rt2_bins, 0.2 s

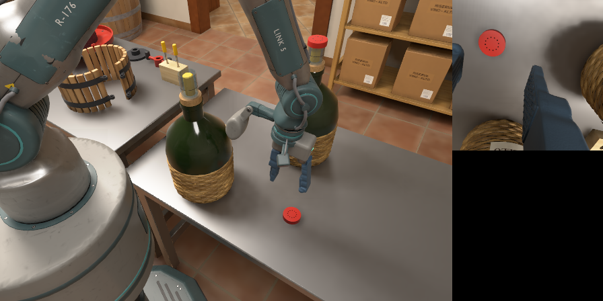R 489 -119 158, -6 9 -99, -47 88 11, 61. Camera 140 -505 745, 35 63 -69, 85 -53 -6

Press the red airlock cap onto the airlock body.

0 134 117 96 130 128 132 82
